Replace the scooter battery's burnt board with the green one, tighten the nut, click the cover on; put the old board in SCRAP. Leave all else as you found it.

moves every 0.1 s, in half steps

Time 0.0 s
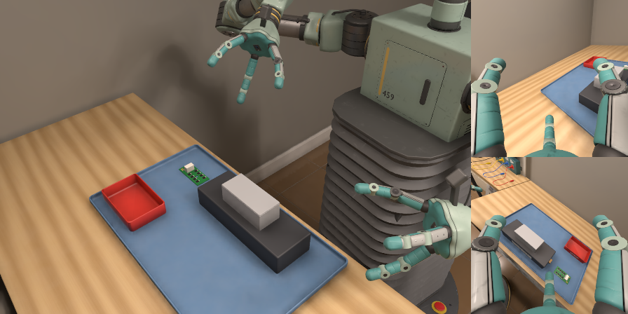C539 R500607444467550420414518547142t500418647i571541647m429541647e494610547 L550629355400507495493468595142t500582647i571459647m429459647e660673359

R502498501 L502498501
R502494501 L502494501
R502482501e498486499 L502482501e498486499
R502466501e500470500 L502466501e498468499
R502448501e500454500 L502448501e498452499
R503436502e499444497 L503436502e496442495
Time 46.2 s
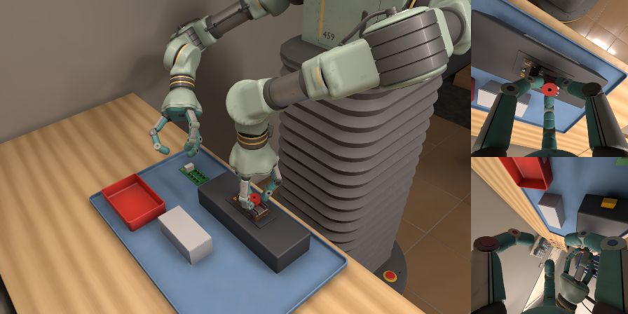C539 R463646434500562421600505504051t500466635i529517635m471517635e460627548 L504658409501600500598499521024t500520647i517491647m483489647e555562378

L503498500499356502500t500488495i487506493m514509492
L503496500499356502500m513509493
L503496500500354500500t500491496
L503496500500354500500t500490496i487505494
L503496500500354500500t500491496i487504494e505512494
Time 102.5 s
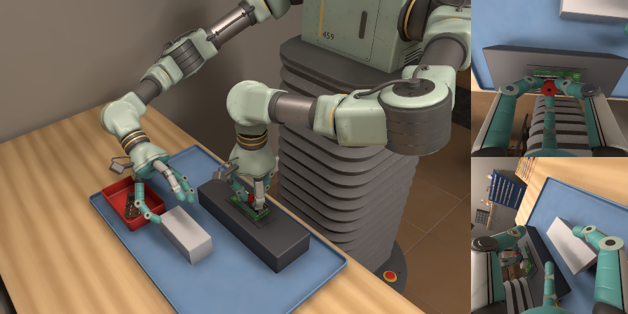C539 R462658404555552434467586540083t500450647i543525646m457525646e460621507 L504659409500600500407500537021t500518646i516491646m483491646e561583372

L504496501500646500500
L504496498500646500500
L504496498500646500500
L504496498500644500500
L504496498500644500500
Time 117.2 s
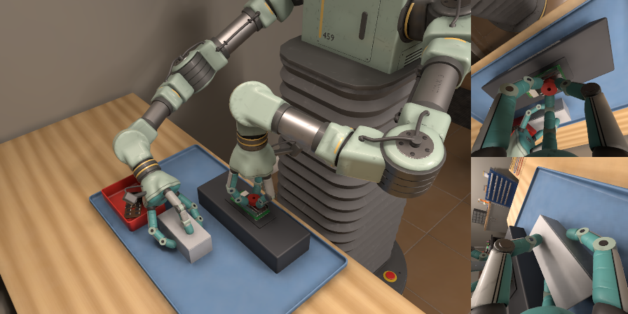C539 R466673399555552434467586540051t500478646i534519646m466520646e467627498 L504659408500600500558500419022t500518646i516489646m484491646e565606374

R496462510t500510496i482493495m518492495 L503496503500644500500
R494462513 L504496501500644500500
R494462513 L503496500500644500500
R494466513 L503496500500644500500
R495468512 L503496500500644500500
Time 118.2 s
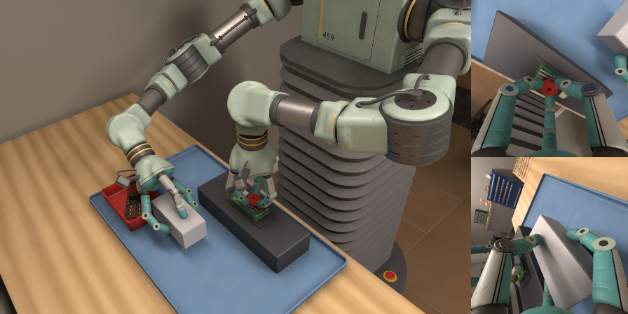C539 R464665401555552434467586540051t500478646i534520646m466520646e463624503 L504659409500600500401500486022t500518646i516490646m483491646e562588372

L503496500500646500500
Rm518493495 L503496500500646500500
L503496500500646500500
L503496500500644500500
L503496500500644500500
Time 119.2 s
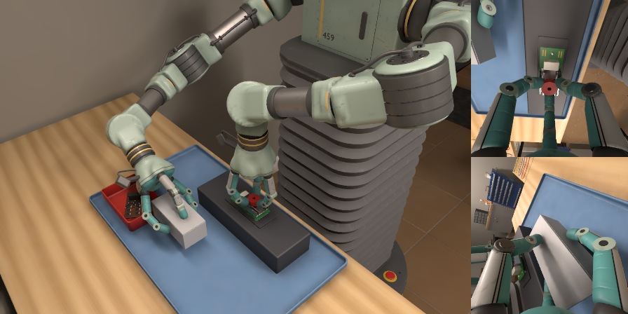C539 R464665401555552434467586540051t500479646i534520646m466520646e463624503 L504659408500600500535500594021t500519646i517491646m484491646e559574373

Rt500509497i481493495m519493495 L502496501500644500500
L502496501500644500500
L502496501500644500500
L502496501500646500500
L502496501500638500500
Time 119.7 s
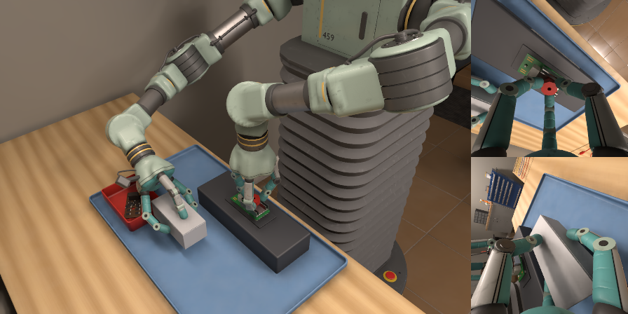C539 R464665401555552434467586540051t500479646i534520647m466520646e463624503 L504659408500600500598500519021t500518646i517491646m484491646e558569375

L503496503500600500500
L504496501
L504496501500520500500
hold
hold
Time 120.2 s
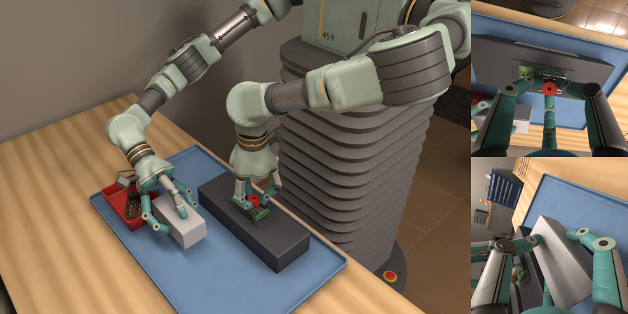C539 R464665401555552434467586540051t500479646i534520646m466520646e463624503 L504659408500600500599500485021t500518646i517490646m484491646e557567376

hold
hold
Rt500508497i480493494m519493494
R506496502
Li487511492m515508492
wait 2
L503496503500496500500t500490496i490509495m512506495
L503496503500486500500t500497499i496503499m504502499
L503496503500448500500t500501500i501500500m499500500
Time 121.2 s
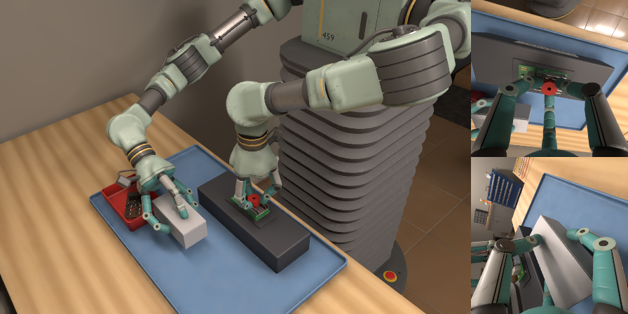C539 R464665401555552434467586540051t500479646i534520646m466520646e463624503 L504659408500600500599500490023t500519646i518490646m484490647e557567376

L502496501500406500500t500502500i502499500m498499500
L502498501500374500500t500503499i502498499m498499499
L502498501500360500500e505534491
L502498501499356502500i501499500
L503498500499354502500t500501500m498499500
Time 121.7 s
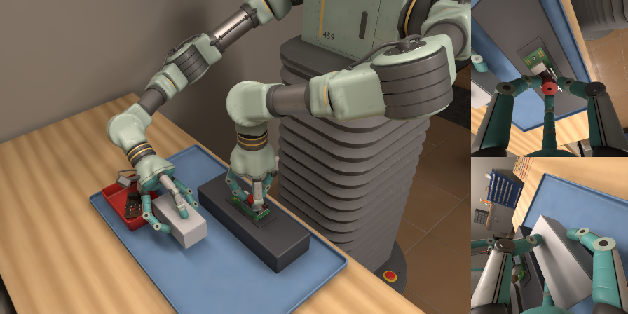C539 R464665401555552434467586540051t500479646i534520646m466520646e463624503 L504659408500600500570500571029t500522646i520488646m481489646e558571374

L503498500500354500500t500501501
L503498500500354500500t500501501
L503498503500354500500
L502498501500362500500t500501500m499500500
L503498503500400500500
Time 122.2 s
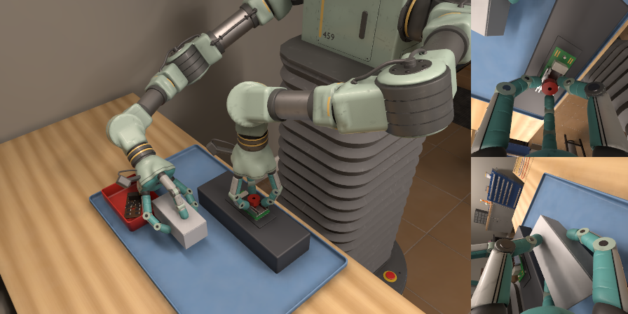C539 R464665401555552434467586540051t500479646i534520646m466520646e463624503 L504659408500600500477500597031t500524646i520488646m480488646e560577373

hold
Rt500507498i480494494
hold
hold
Rt500507497m519494495
Lt500496500i497502500m504502500
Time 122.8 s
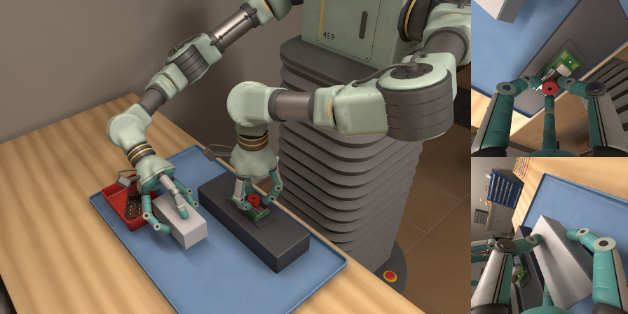C539 R464665401555552434467586540051t500479646i534521646m465520646e463624503 L504659408500600500462500593032t500524646i520488646m479488646e561578372

Ri481493494 L502498501500504500500
L502498501500532500500t500496500i497502500m504502500
Rm520494495 L502498501500574500500t500501500i496502500m504502500
L502496501499614502500m504502500
L502496501499636502500t500496499i497502499m504502499
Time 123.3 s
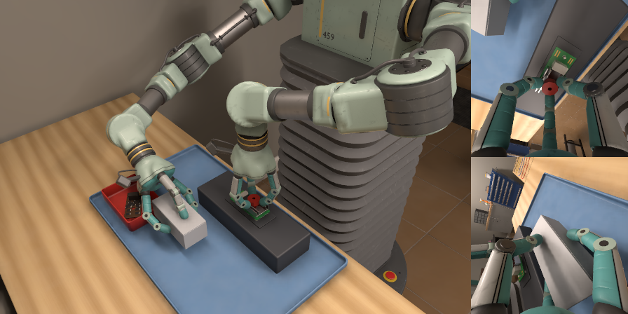C539 R464665401555552434467586540051t500479646i534521646m466521646e463624503 L504659408500600500494500600025t500522647i517490647m483491647e560576373

L502496501500644500500t500488496i489508494m513507493
L503498503500644500500t500482492i481513488m521511487
Rt500506498 L503498503500646500500t500486494i484511490m517509490
L503496503500646500500t500487494i486511491m515509491
L503496503500646500500i487512491
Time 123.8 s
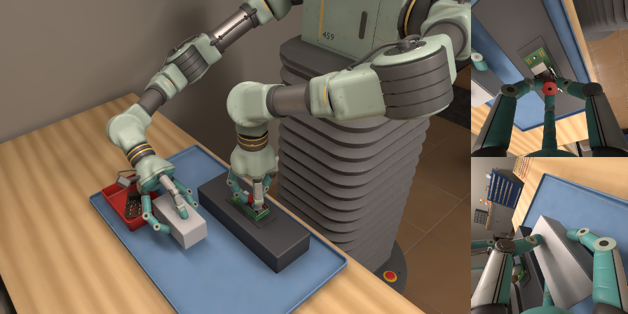C539 R464665401555552434467586540051t500479646i534520646m466521646e463624503 L504659408500600500582500557021t500519646i514488646m485492646e558570374

L504496501500646500500m516508491
Ri480494494 L504496501500622500500t500486493i486515490m519509489
L504496501500578500500t500484492i484517488m522510487
Rm520494494 Lt500482491i482518486m524510485
Li483519486
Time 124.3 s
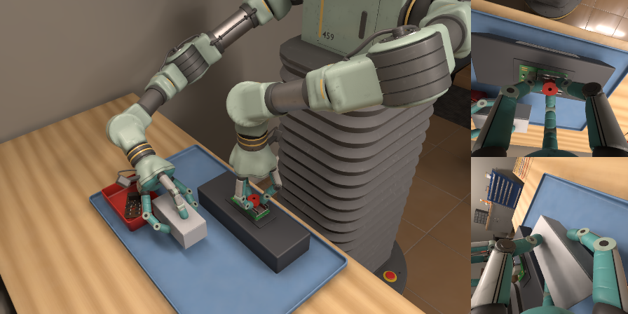C539 R464665402555551434467586540051t500479646i534521646m466521646e463624503 L504659409500600500599500486021t500519646i512487645m484493646e557567376

Li484519487
Rm519494495 Li484520487m525509485
Lt500486494i486512491m519507490
Lt500495498i496505497m507503497
Lt500501500i501500500m499500500
Lt500502500i502500500m499499500
Lt500504500i503499500m498499500
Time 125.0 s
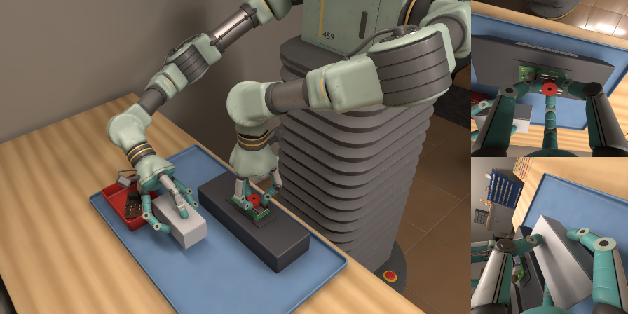C539 R464665402555552434467586540051t500479646i534521646m466521646e463624503 L504659409500600500599500485025t500521646i514485646m482492647e557567376

L503496500i503500500m498499500
hold
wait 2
L502496501
L502494501
L502482501
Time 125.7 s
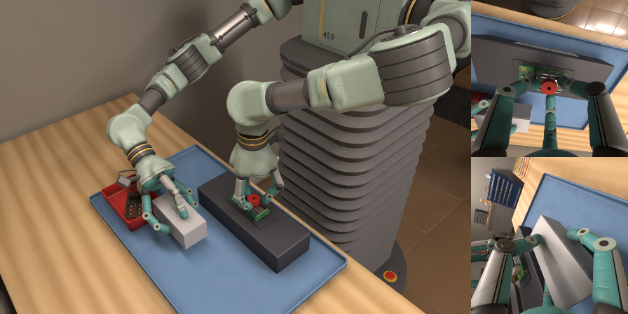C539 R464665401555552434467586540051t500479646i534521646m466521646e463624503 L504658408500600500599500485030t500524646i517485646m480491647e557567376

L503468500
L507450495499500504500
R503494503 L516440488499500510500i502501500m499498500
R503484503 L532444469497498521500t500501500i504502500
R503470503 L546458453497496534500i504502501m499497500
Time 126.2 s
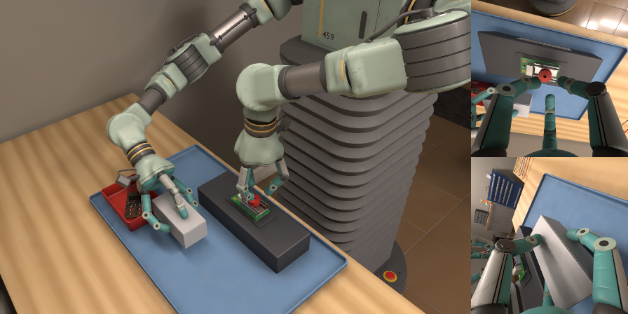C539 R464664402555551434467586540051t500479646i534521646m466521646e463623503 L506649405493600499599507485031t500524646i519486646m479489647e563561373

R504448501 L560470441495496543500
R507430501 L565478434496496547500
R514418502 L565480434496496547500i501500500
R526416507 L565484434496496547500
R552434513498500499500t500505498e491500529 L565484434495496549500
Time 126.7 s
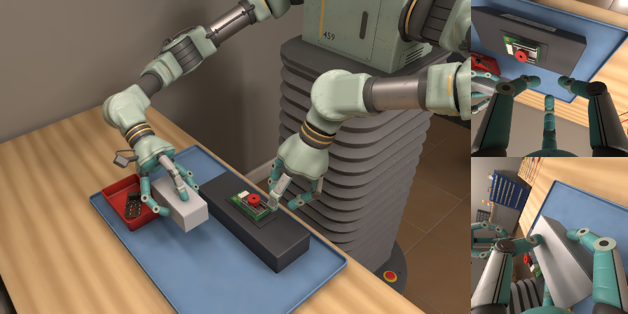C539 R467650402555552434467586540051t500479646i534521646m466521646e459619506 L518645391460592496591539488034t500524646i521487647m479488647e595563362

R576454519 L565484434495496549500
R599478523497500497500 L564484436495494549500
R611490525 L562482438495494549500
R617498524 L558484442496496544500
R615500526497500497500 L550486448496496539500
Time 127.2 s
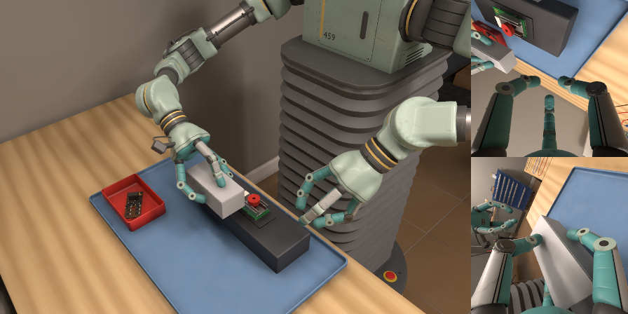C539 R487646406555551434468586539051t500479646i534521646m466521646e459624514 L530641378432573491574567489034t500524646i521487647m479488647e631576363

R604500524 L540490460498498530500
R588498521m520494494 L526492473497498521500
R566498515 L515494486
R548498512 L507496495
R527498508
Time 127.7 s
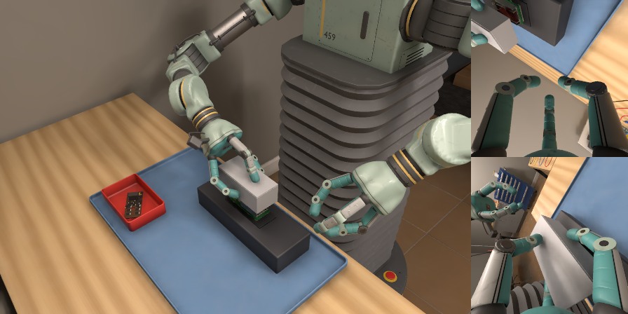C539 R503647409555549433468587538051t500479646i534521646m466521646e461628517 L534640372424564490565575489034t500524646i521487647m479488647e645581368

hold
hold
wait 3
R499498504 L499496504
L498496506
R496498505
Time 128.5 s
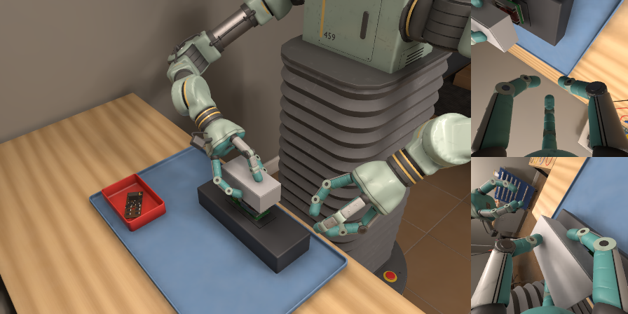C539 R504647409556549433469587538051t500479646i534521646m466521646e461629517 L534640373424564490565575489034t500524646i521487647m479488647e645581368

R497498503
hold
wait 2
R500506506
R501518508498500499500
R501532508
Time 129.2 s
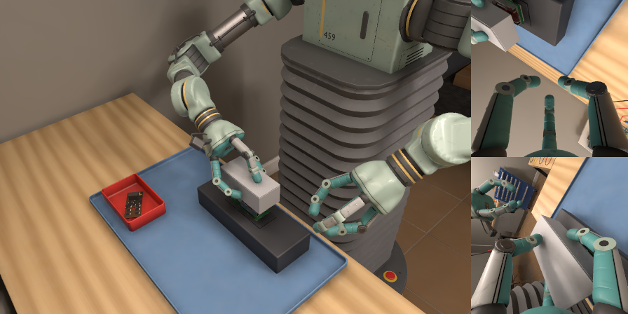C539 R503648409556549433469587538051t500479646i534521646m466521646e462629518 L534640373424564490565575489034t500524646i521487647m479488647e645581368

R500542506
R500546503
R500546503
R500540503
R502532504
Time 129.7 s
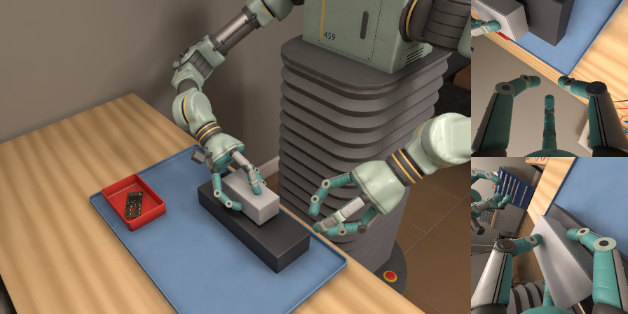C539 R503658410556549433469587538051t500479646i534521646m466521646e464634519 L534640373424564490565575489034t500524646i521487647m479488647e645581368

R500526503
R500522503
R502522504i480495494
R502526504
R502530504
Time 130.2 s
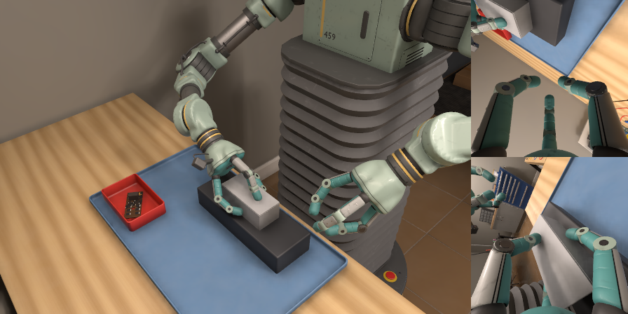C539 R503661409556548432469588536051t500476647i534518646m466518645e466636520 L534640373424564490565575489034t500524646i521487647m479488647e645581368

R500534503
R502532504t500515494i484493496m516494497
R503528503
R503520503
R503510503
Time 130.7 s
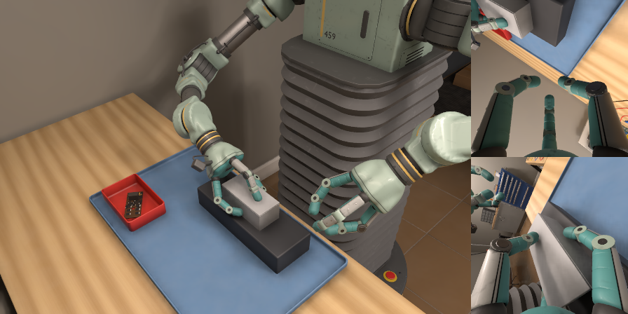C539 R503662410557546432470589535052t500472647i534513645m465513645e467637520 L534640373424564490565575489034t500524646i521487647m479488647e644581368

R504502501
R504494501
R503488503503500503500
R503486503m516494496
R503488503t500513495i483493495
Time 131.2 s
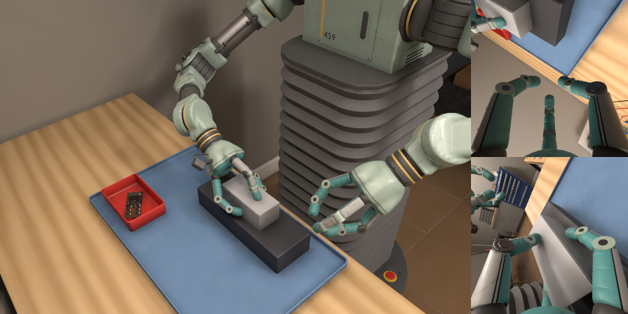C539 R503661409556548433469588537051t500477646i534517646m466518646e466635520 L534640373424564490565575489034t500524646i521487647m479488647e645581368

R502490504i482491494m517491494
hold
Rt500510496
hold
Rm517489494
R502496504
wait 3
Rt500505498i489494497m511494497
Rt500501500i498499500m502499500
Rt500499500i501501500m499501500
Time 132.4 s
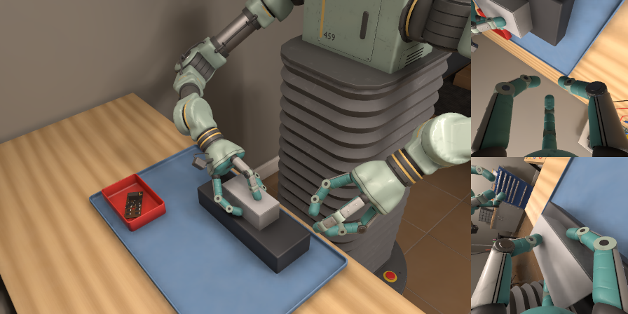C539 R503661409556548433469587537051t500478646i535519646m466519646e465635520 L534640373424564490565575489034t500524646i521487647m479488647e645581368

Rt500497500i502501500m498501500
R500498503t500496500i502501500m497502500
Rt500491500i504502500m495503500
Rt500478500i512507500m488507500 L500498503
Rt500477500i511508500m489507500
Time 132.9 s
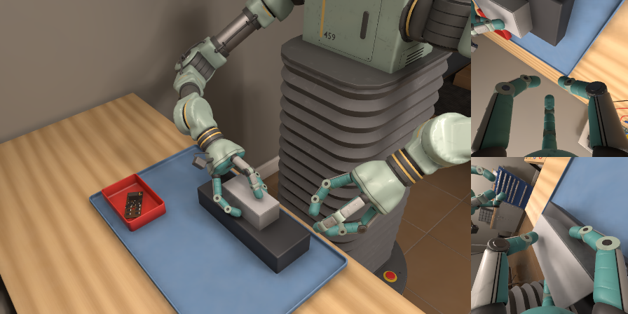C539 R503660410556549433469587537068t500467646i541523647m459522646e465635520 L534640373424564490565575489034t500524646i521487647m479488647e645581368

Ri506505500m494505500
Rt500493500i500501500m500501500
R500492503i496498500m504499500
R500480503m503498500
R499462504i497498500
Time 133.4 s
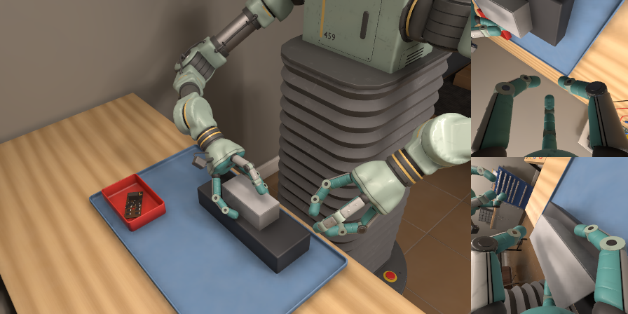C539 R503660410556549433469587537086t500450646i545526647m456526646e465635519 L534640373424564490565575489034t500524646i521487647m479488647e645581368

R498442509
R497430519
R491430540
R488442566
R480460594
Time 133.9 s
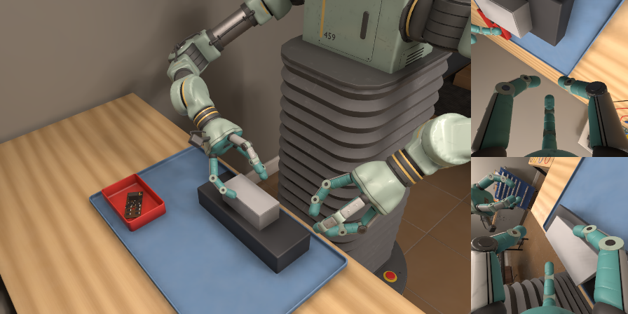C539 R502648415556549433469587537084t500450646i544525647m456525646e460629524 L534640373424564490565575489034t500524646i521487647m479488647e645581368

R477476612
R476486622
R476488619
R481490608
R484490589
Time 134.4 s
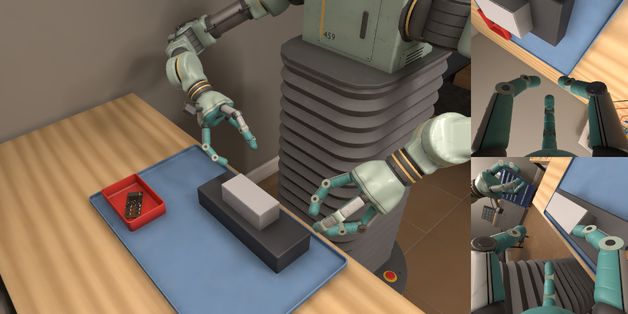C539 R497644438556549433469587537084t500450646i544525647m456525646e458625547 L534640373424564490565575489034t500524646i521487647m479488647e645581368

R488494566
R490496545
R497496524
hold
hold
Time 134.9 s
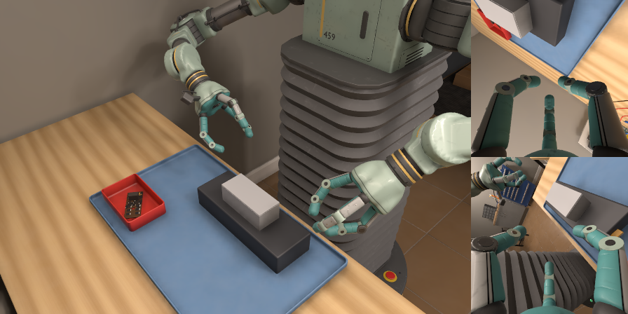C539 R495644447556549433469587537084t500450646i544525647m456525646e459622556 L534640373424564490565575489034t500524646i521487647m479488647e645581368

R500498503
hold
hold
hold
hold
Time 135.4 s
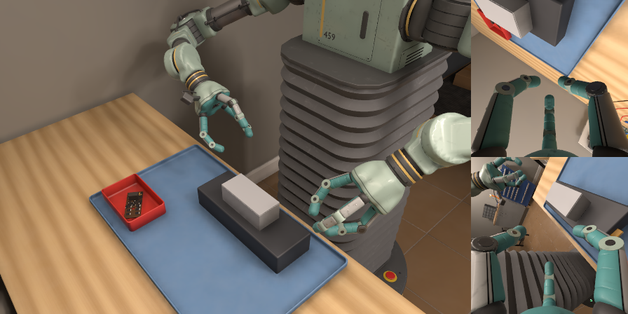C539 R495644447556549433469587537084t500450646i544525647m456525646e459622556 L534640373424564490565575489034t500524646i521487647m479488647e645581368

hold
hold
hold
hold
hold
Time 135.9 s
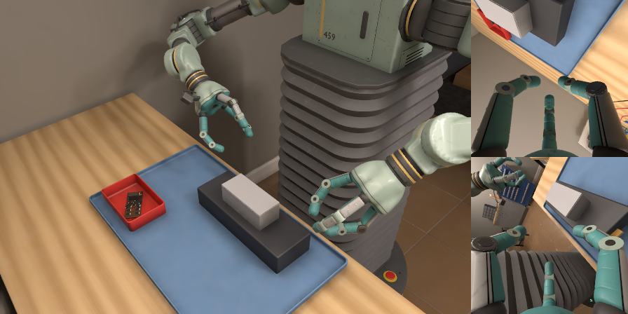C539 R495644447556549433469587537084t500450646i544525647m456525646e459622556 L534640373424564490565575489034t500524646i521487647m479488647e645581368

done
